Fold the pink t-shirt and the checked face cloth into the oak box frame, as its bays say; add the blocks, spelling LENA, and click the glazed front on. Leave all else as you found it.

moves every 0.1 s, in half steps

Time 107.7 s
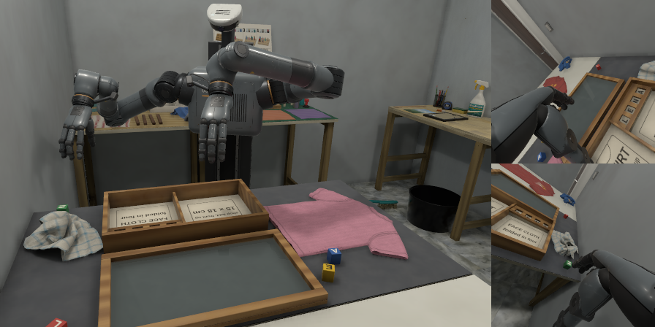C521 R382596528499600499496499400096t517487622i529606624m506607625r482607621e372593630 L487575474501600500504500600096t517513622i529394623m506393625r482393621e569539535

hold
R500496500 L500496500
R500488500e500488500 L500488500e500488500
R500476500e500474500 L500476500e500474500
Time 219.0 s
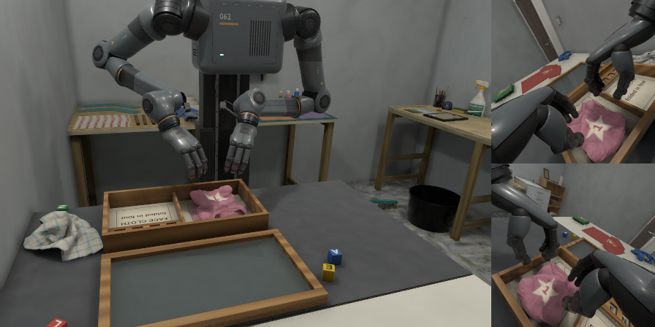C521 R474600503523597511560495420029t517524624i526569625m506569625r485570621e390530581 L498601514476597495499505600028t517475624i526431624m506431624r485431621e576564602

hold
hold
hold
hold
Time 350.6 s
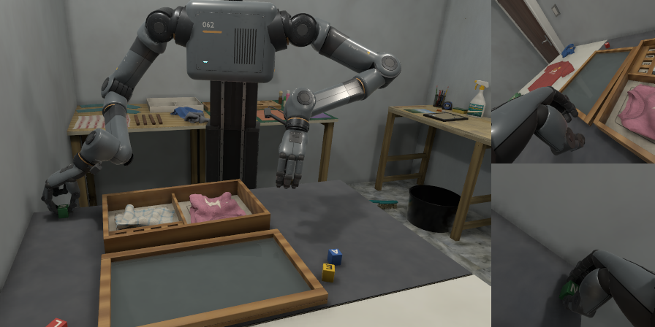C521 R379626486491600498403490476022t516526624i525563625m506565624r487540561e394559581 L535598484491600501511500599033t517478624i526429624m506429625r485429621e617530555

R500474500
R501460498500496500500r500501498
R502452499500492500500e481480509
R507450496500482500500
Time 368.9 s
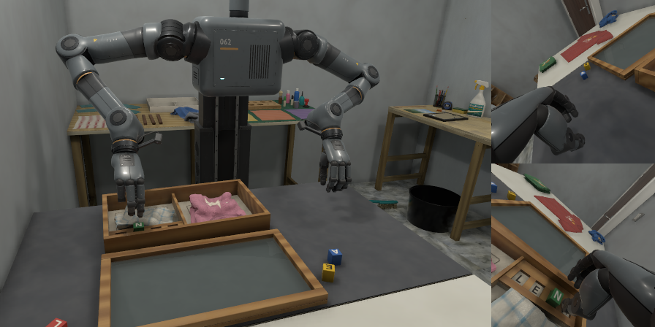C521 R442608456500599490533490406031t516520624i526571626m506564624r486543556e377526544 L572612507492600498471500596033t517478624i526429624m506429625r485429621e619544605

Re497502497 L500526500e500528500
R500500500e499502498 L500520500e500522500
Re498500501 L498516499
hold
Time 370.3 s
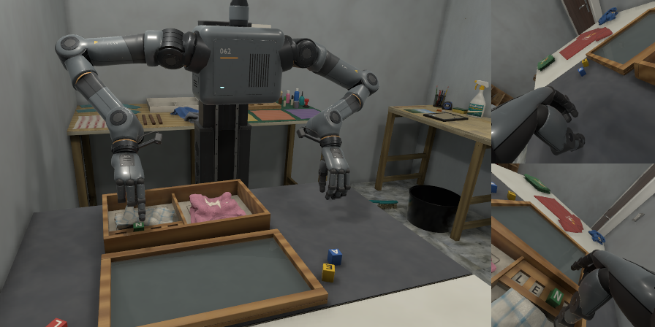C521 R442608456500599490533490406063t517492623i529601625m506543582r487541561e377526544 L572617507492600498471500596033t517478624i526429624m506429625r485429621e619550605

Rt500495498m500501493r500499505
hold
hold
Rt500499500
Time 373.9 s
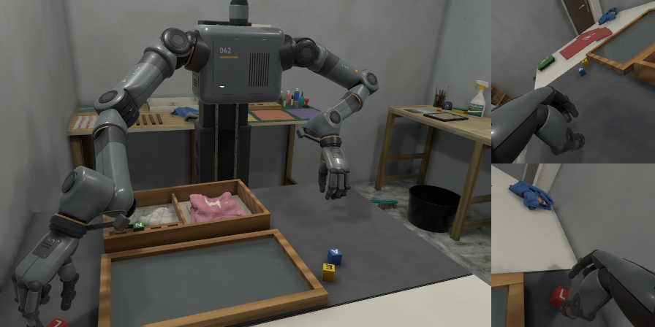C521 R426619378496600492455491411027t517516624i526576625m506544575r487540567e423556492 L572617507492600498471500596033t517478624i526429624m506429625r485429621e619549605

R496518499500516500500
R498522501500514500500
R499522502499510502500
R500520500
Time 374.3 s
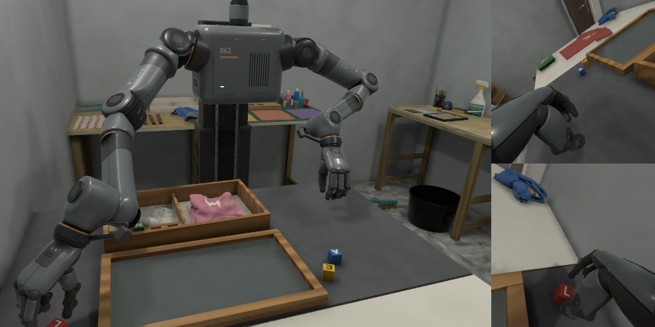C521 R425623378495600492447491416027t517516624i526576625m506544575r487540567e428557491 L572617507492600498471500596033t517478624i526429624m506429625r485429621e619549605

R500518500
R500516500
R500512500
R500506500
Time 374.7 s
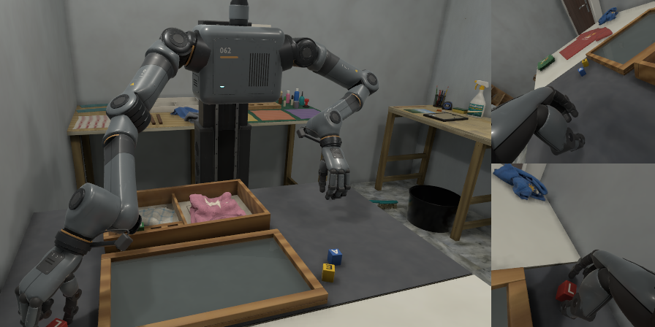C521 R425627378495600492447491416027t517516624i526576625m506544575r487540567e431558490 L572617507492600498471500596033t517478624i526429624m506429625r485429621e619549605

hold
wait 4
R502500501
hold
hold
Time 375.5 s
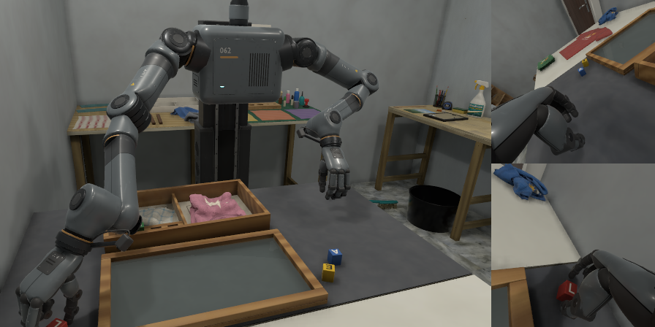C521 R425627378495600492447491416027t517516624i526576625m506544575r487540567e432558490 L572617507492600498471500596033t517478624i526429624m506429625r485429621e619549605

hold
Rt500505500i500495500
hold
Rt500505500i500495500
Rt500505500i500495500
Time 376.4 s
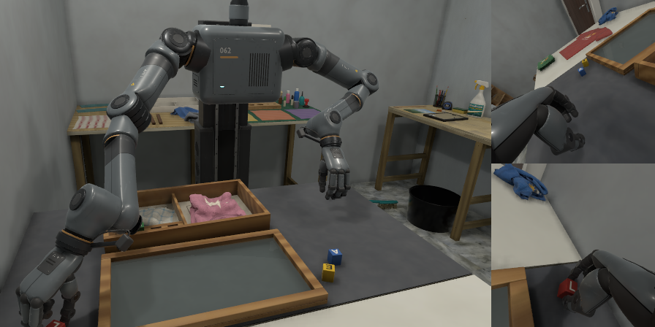C521 R425627378495600492447491416012t517526624i525565625m506544575r487540567e432558490 L572617507492600498471500596033t517478624i526429624m506429625r485429621e619549605

Rt500502500i500495500
Rt500503499i500497499r500500499
Rt501507498i500493498m500500497r500500497
Rt501511497i499491497
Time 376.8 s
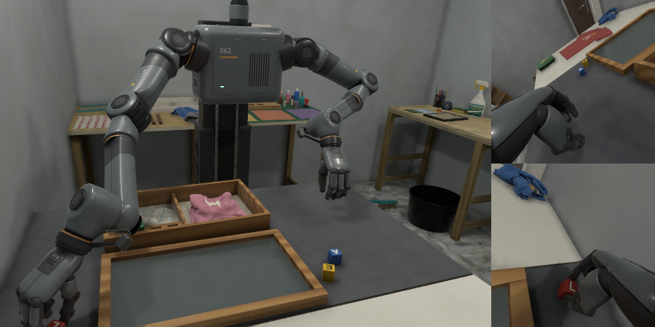C521 R425627378495600492447491416011t517527624i525564625m506544573r487540565e432558490 L572617507492600498471500596033t517478624i526429624m506429625r485429621e619549605

Rm500500497r500500497
Rt501511498i499489497m500500497r500500497
Rm500500497r500500497
Rt502510498m500500497r500500497
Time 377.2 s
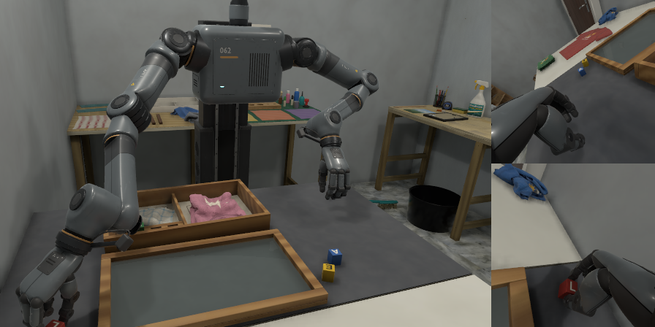C521 R425627378495600492447491416010t516527624i525564625m506544570r487540562e432558490 L572617507492600498471500596033t517478624i526429624m506429625r485429621e619549605

hold
R500490500m500500497r500500497
R500476500
R499460504500498500500
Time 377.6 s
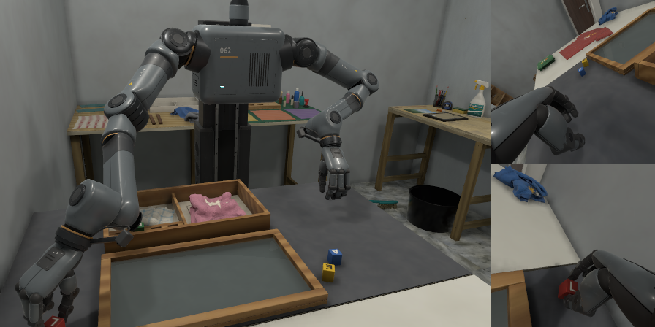C521 R426623378495600492447491415010t516527624i525564625m506544567r487540559e430558490 L572617507491600498471500596033t517478624i526429624m506429625r485429621e619549605

R502450509t503511497m500500497r500501498
R507446522501494498500e439488521
R516448541501488498500e423488533
R523456560502486501500m500501499r500502499
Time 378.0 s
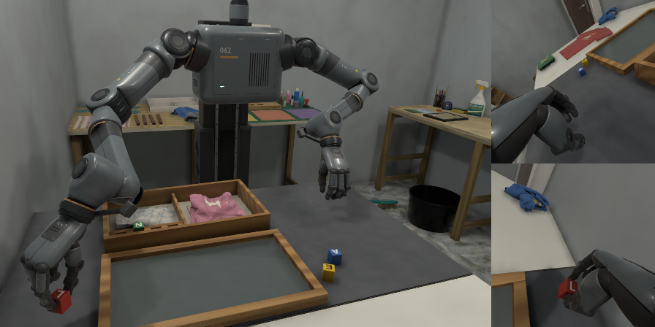C521 R428612384496600492453491412010t516527623i525564625m506544564r487541557e417556495 L572617507491600498471500596033t517478624i526429624m506429625r485429621e619549605

R530464574502486501500
R533476579501484498500
R533488577501482498500
R532496575502482499500
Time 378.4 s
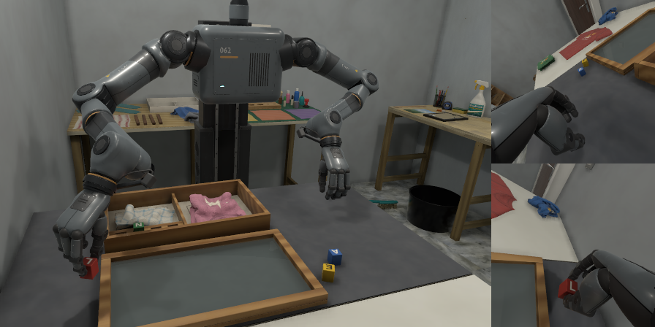C521 R434607399496600491462490408011t516527623i525564625m506545564r486543556e403555507 L572617507491600498471500596033t517478624i526429624m506429625r485429621e619549605

R532498575502482499500
R532498577502482499500
R532496577500482500500e461480539
R533496577500482500500
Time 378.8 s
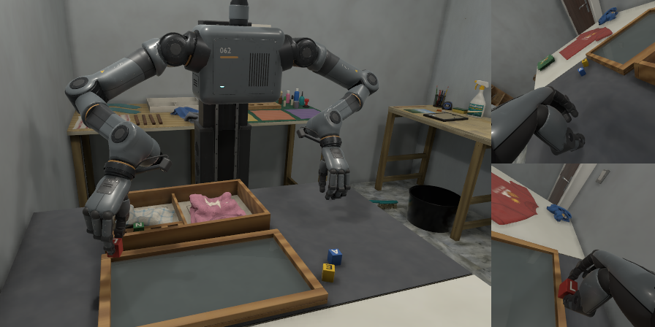C521 R442607417497599490477490403011t516527623i525564625m506545564r486543556e394552516 L572617507491600498471500596033t517478624i526429624m506429625r485429621e619549605

R533500577502482499500
R533500577502482499500t504510498
R533498577500482500500
R533498579500482500500
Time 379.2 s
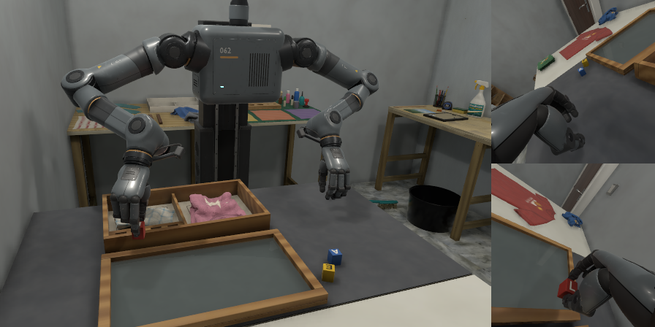C521 R449606432499600490489490401011t517527624i525564625m506545564r486543556e388548524 L572617507491600498471500596033t517478624i526429624m506429625r485429621e619549605

R533498577502484499500e478478529
R533500577502484499500e481476526
R533500577500482500500
R533504579500484500500
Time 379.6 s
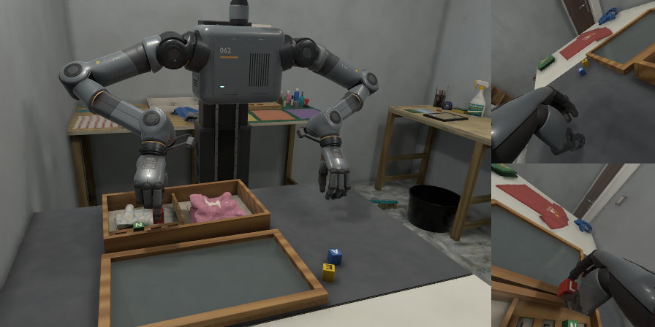C521 R456606448500600490501490400011t518527624i525564625m506545564r486543556e384544531 L572617507492600498471500596033t517478624i526429624m506429625r485429621e619549605

R534512583502486501500
R527522569502488501500
R516532541501492498500
R508538519501494498500t501511497 L500500500
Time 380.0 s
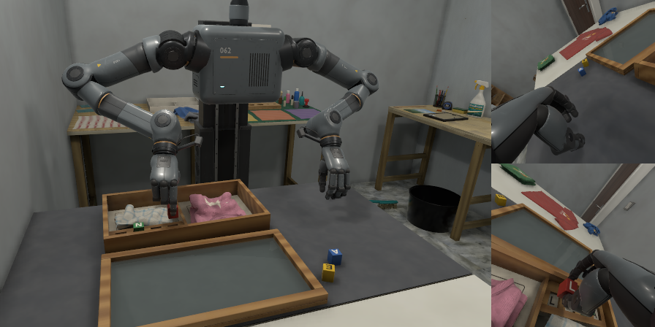C521 R462612463501600491510491401011t518527624i525564625m506545564r486543556e383546537 L572617507491600498471500596033t517478624i526429624m506429625r485429621e619549605

R502542507
R501532502
R500516500
hold
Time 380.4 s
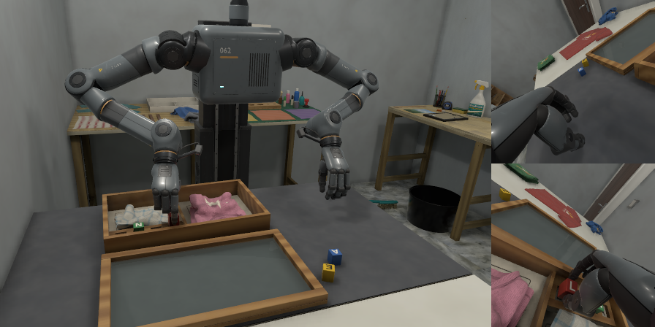C521 R462617463501600491511491401011t517527623i525564625m506545564r486543556e384550539 L572617507492600498471500596033t517478624i526429624m506429625r485429621e619549605

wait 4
R498498499
hold
hold
hold
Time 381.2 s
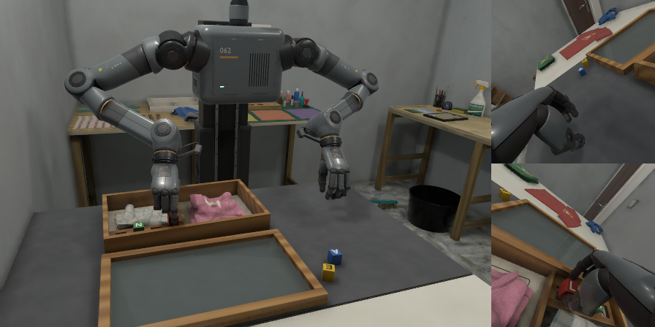C521 R462617463501600491511491401011t517527623i525564625m506545564r486543556e384550538 L572617507492600498471500596033t517478624i526429624m506429625r485429621e619549605

R500504500
R500506500
R500506500
R500506500e501500496
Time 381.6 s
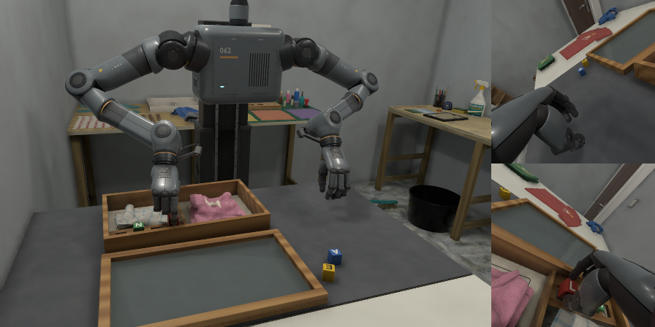C521 R462618463501600491511491401011t517527623i525564625m506545564r486543556e384550539 L572617507492600498471500596033t517478624i526429624m506429625r485429621e619549605

R499506502499500502500e501502496
R499506502e502504501
R500506500498500499500e501504502
R500506500
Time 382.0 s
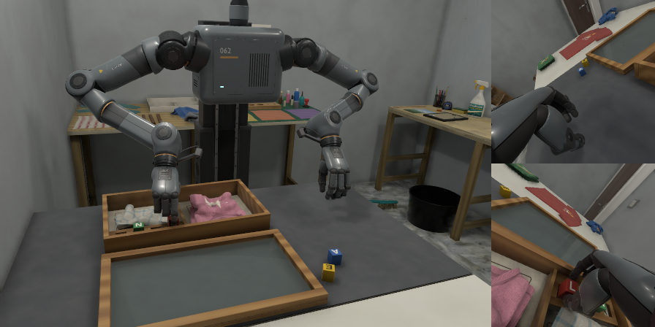C521 R462620463501600490511490401011t517527623i525564625m506545564r486543556e384551539 L572617507492600498471500596033t517478624i526429624m506429625r485429621e619549605

hold
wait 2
R500502500
R500504500
R502504501
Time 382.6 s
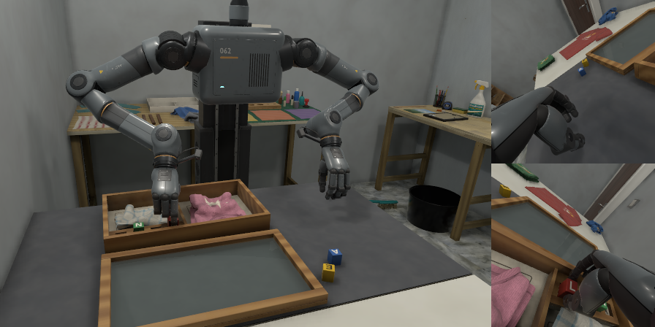C521 R462621463501600490511490401011t517527623i525564625m506545564r486543556e384551539 L572617507492600498471500596033t517478624i526429624m506429625r485429621e619549605

R502504501
R500506500
hold
R500502500
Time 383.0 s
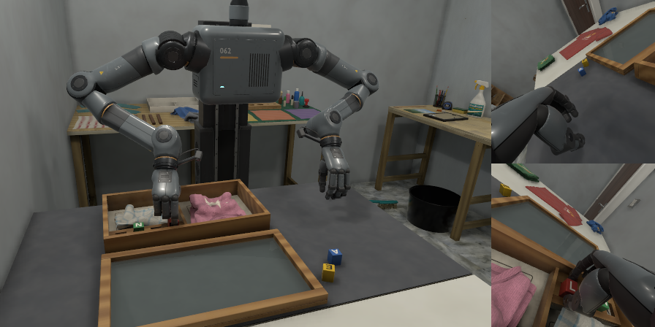C521 R462621463501600490511490401011t517527623i525564625m506545564r486543556e385552539 L572617507492600498471500596033t517478624i526429624m506429625r485429621e619549605

hold
R500502500
hold
Rt502508499i499491497
Rt501503500i500497499
Rt500499500i500501500
Rt500499500i500501500
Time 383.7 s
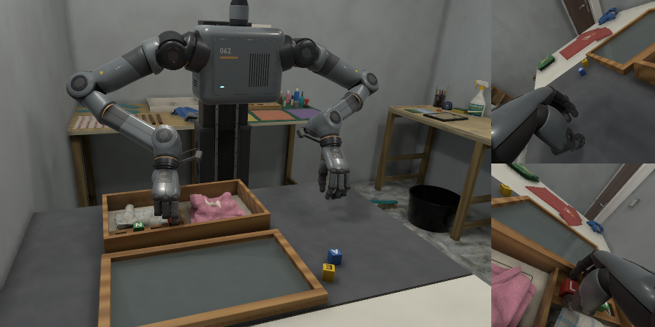C521 R462621463501600490511490401012t516527624i525565625m506545564r486543556e385552539 L572617507492600498471500596033t517478624i526429624m506429625r485429621e619549605

Rt500498500i500501500
Rt500497500i500502500
Rt500496500
Rt500496500
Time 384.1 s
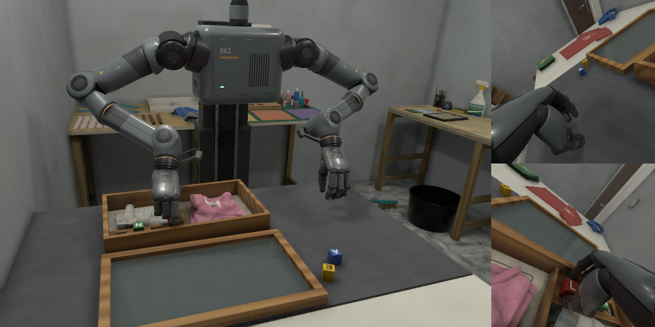C521 R462621463501600490511490401014t516526623i525567625m506545564r486543556e385552539 L572617507492600498471500596033t517478624i526429624m506429625r485429621e619549605

Rt500495500
hold
hold
hold
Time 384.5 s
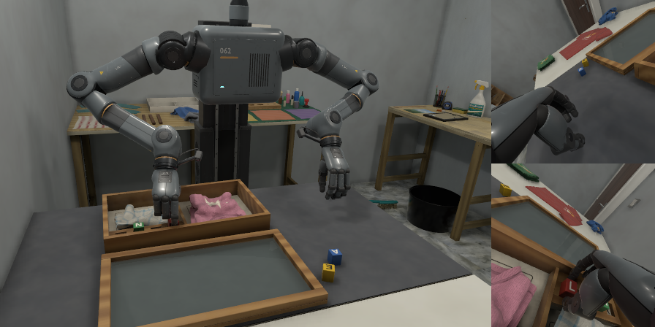C521 R462621463501600490511490401016t516523623i525567625m506545564r486543556e385552539 L572617507492600498471500596033t517478624i526429624m506429625r485429621e619549605

R500496500t500497501
R500490500
R500482500t500500501i500502500m500499502r500499502
R500476500t500503500i500501500m500500506r500499505
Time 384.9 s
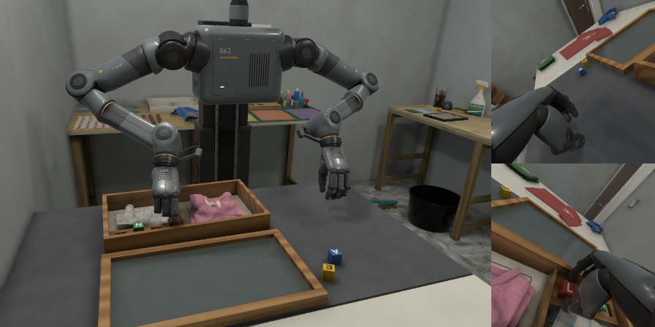C521 R462619463501600490511490401019t516521624i525569625m506544565r487542557e384551539 L572617507492600498471500596033t517478624i526429624m506429625r485429621e619549605

R501472498m500500506r500499505
R503470497m500500506r500499505
R507474496m500500505r500499505
R509476496502500501500m500499505r500499505
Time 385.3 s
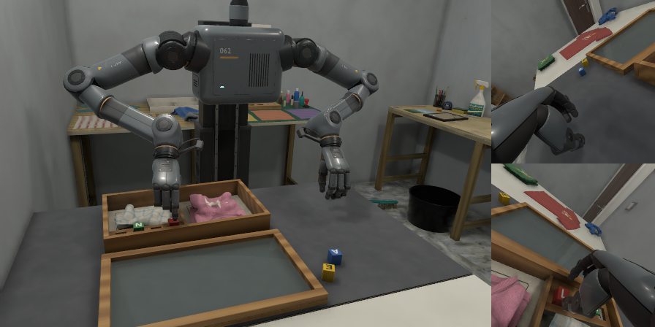C521 R463613463501600490511490401017t516523624i525569625m506544572r487541564e383548537 L572617507492600498471500596033t517478624i526429624m506429625r485429621e619549605

R509482496
R507488496
R504494499
hold
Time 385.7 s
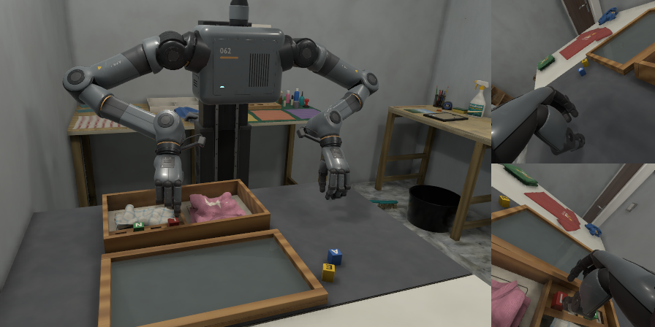C521 R465611462501600491511491401016t516524624i525569625m506543575r487540567e384548536 L572617507492600498471500596033t517478624i526429624m506429625r485429621e619549605

hold
hold
R516498494t500495500i500505500e506506485
R532494488t501493500i501507500
R552492483500502500500
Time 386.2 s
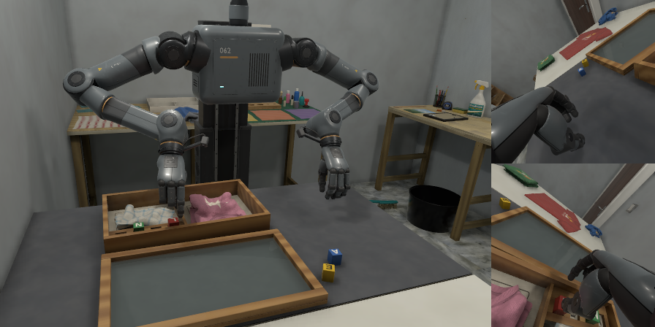C521 R468610461501600491511491401022t517520624i526573625m506543575r487540567e385550533 L572617507492600498471500596033t517478624i526429624m506429625r485429621e619549605

R567492480
R580490478500502500500t500499500
R589490476500504500500
R591492476500504500500
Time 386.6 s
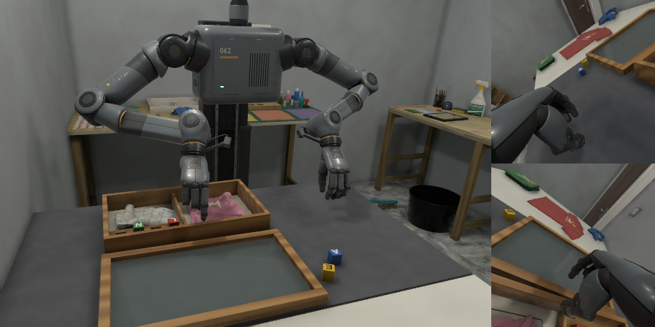C521 R484608456500600491509491401026t517517624i526576625m506543575r487541567e398564522 L572617507492600498471500596033t517478624i526429624m506429625r485429621e619549605

R591492478500504500500e583544445
R591494478500504500500e584534448
R592496481e587530453
R592498481498502499500e588524457
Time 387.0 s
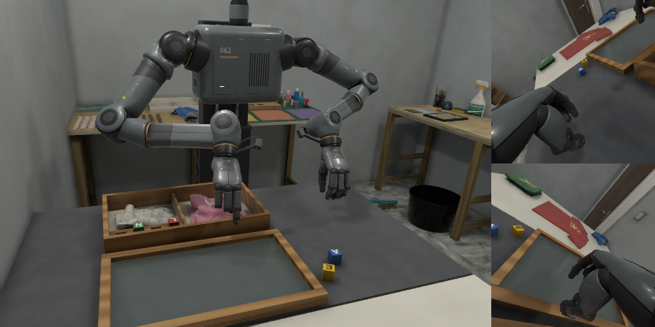C521 R504607452500600491506491401026t517517624i526576625m506543575r487541567e417572511 L572617507492600498471500596033t517478624i526429624m506429625r485429621e619549605

R591498483498504499500e589518461
R593500485e592512466
R597502486501502498500e594506471
R597502486501502498500e595500475
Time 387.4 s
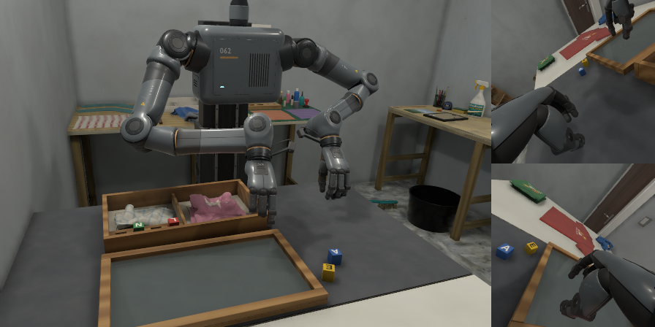C521 R524607448500600491504491400026t517517624i526576625m506543575r487541567e437575503 L572617507492600498471500596033t517478624i526429624m506429625r485429621e619549605

R596504488500504500500e594494479
R596506490
R594506490498502499500
R590508489499502498500
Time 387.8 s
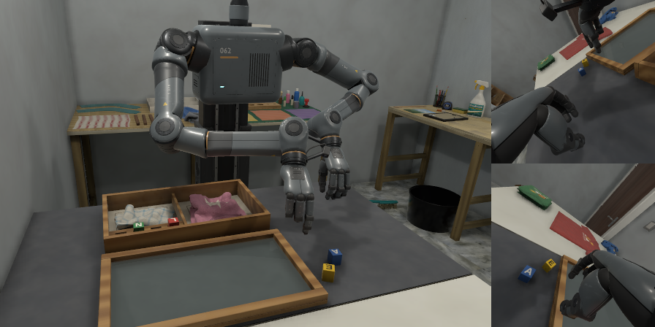C521 R545609445499600491501491400026t517517624i526576625m506543575r487541567e458573500 L572617507492600498471500596033t517478624i526429624m506429625r485429621e619549605

R584512489499502498500
R573518488
R559524489500502500500
R542528490500502500500
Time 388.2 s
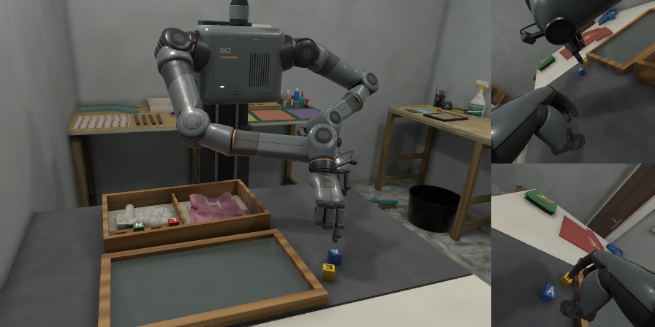C521 R561612442499600491500491400026t517517624i526576625m506543575r487541567e475569500 L572617507492600498471500596033t517478624i526429624m506429625r485429621e619549605

R527528493499502498500
R512518495
hold
hold
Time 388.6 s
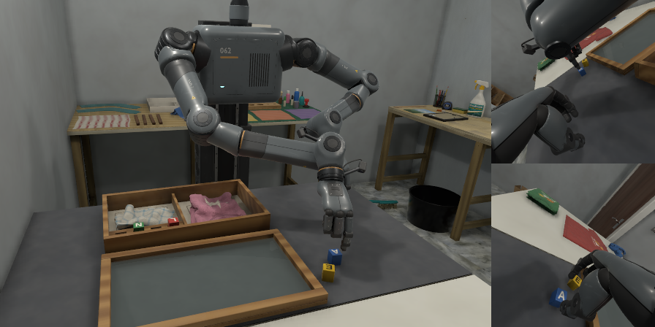C521 R565616441500600491499491400026t517517624i526576625m506543575r487541567e480567502 L572617507492600498471500596033t517478624i526429624m506429625r485429621e619549605

hold
hold
R498506501
R497512503500502500500
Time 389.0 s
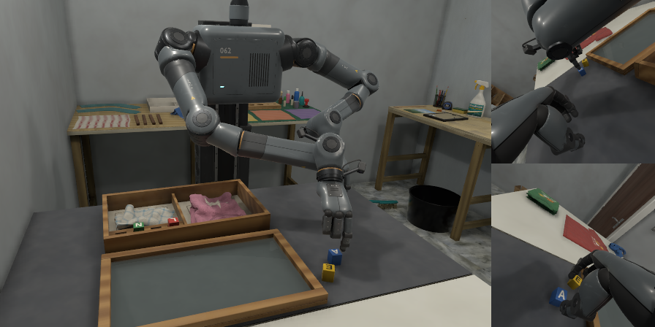C521 R565617442500600491498491400026t517517624i526576625m506543575r487541567e479568502 L572617507491600498471500596033t517478624i526429624m506429625r485429621e619549605

R497516503
R499518504500502500500
R499524504500504500500e504500501
R499526504e504500501
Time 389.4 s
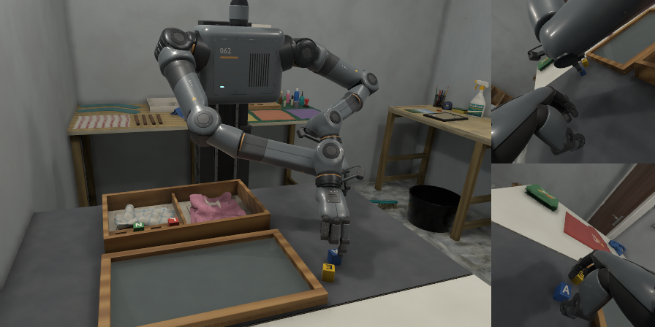C521 R564621442500600491496491400026t517517624i526576625m506543575r487541567e480568503 L572617507492600498471500596033t517478624i526429624m506429625r485429621e619549605

R498524499
R499522502
R500518500
R500512500
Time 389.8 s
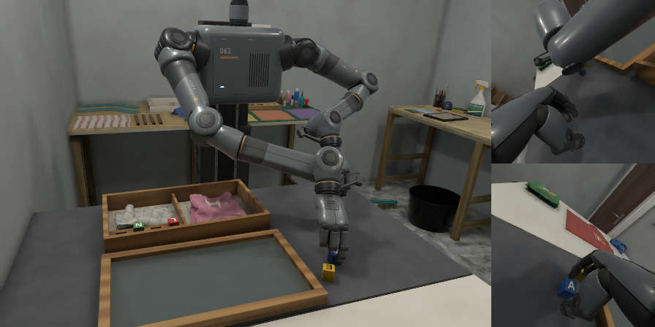C521 R564626442500600491496491400026t517517624i526576625m506543575r487541567e481569504 L572617507492600498471500596033t517478624i526429624m506429625r485429621e619549605

hold
R500502500
hold
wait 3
Rt500505500i500494500
